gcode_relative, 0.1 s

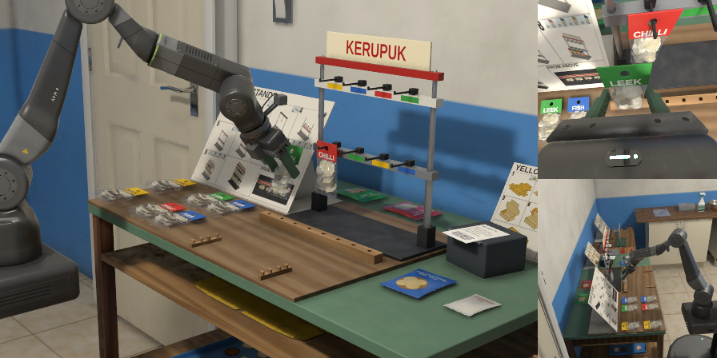R 615 -290 143, 60 0 -80, -1 -100 0, 63. Base. Camera -591 -1712 617, 61 75 -26, 78 -63 1

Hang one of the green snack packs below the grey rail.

G91 G1 X1.8 Y-20.7 Z0.9 A-0.2 B-4.1 C0.0 S58.5
